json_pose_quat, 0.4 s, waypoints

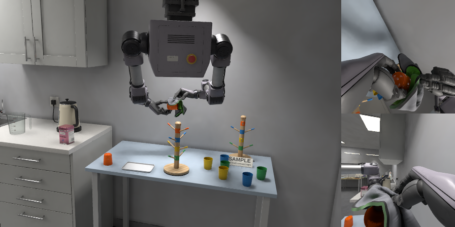R 572 -67 1200, -15 79 -59, 62 54 57, 1, tips 17 34 125, 21 51 126, 5 47 125, -12 43 55, -28 40 51. L 538 -25 1156, -25 -95 19, -30 26 92, 42, tips 15 -17 125, 23 -74 126, 5 -74 126, -12 -43 56, -28 -40 51. Base. Camera -1498 201 1568, 97 -11 -22, -11 -99 3
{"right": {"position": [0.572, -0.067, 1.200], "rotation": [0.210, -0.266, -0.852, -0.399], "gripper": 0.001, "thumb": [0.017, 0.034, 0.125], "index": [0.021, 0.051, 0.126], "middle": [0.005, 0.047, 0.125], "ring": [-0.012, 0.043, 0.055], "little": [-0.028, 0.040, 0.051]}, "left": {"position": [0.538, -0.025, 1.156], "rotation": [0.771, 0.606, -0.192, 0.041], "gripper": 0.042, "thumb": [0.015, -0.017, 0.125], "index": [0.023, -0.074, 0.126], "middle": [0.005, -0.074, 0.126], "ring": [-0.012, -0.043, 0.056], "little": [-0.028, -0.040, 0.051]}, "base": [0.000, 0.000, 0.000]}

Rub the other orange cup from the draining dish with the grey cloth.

{"right": {"position": [0.581, -0.077, 1.160], "rotation": [0.501, -0.432, -0.659, -0.359], "gripper": 0.000, "thumb": [0.018, 0.056, 0.117], "index": [0.020, 0.037, 0.120], "middle": [0.005, 0.038, 0.120], "ring": [-0.012, 0.043, 0.056]}, "left": {"position": [0.539, -0.025, 1.156], "rotation": [0.759, 0.572, -0.273, 0.149], "gripper": 0.027, "thumb": [0.018, -0.050, 0.116], "index": [0.022, -0.057, 0.122], "middle": [0.005, -0.058, 0.120]}}
